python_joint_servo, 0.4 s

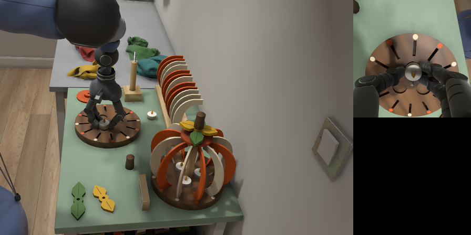R joints 97 31 -117 118 -66 -6 19, 625 -111 52, 0 0 -100, -91 42 0, 26, tips 0 -25 176, 15 25 178, -15 23 178. Torso joints 695. Base. Camera 580 -1170 830, 23 79 -57, 97 -19 13
arm.servo_j([1.700, 0.541, -2.049, 2.058, -1.152, -0.097, 0.329])
arm.gripper.move(0.026)
arm.move_thumb(0.000, -0.025, 0.176)
arm.move_index(0.015, 0.025, 0.178)
arm.move_middle(-0.015, 0.023, 0.178)
torso.move(0.695)
base.move(0.000, 0.000, 0.000)

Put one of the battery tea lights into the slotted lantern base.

arm.servo_j([1.714, 0.540, -2.055, 2.063, -1.148, -0.087, 0.333])
arm.gripper.move(0.012)
arm.move_thumb(0.000, -0.012, 0.171)
arm.move_index(0.015, 0.013, 0.175)
arm.move_middle(-0.015, 0.013, 0.174)
torso.move(0.694)
